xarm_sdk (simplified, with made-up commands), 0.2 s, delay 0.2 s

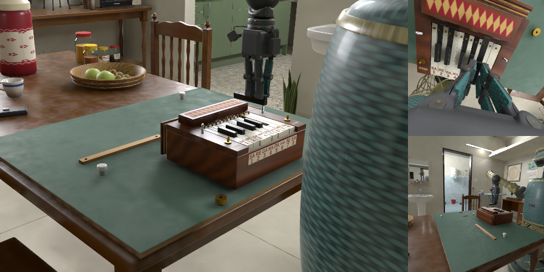R 507 -218 197, -2 1 -100, 0 -100 -1, 11. Base. Camera -169 682 508, 64 -68 -36, -72 -70 3
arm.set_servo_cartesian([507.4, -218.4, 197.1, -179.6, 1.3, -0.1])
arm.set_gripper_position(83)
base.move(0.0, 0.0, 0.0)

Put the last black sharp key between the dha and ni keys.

arm.set_servo_cartesian([503.0, -228.0, 161.5, -180.4, 1.7, 0.0])
arm.set_gripper_position(47)
base.move(0.1, 0.0, 0.0)
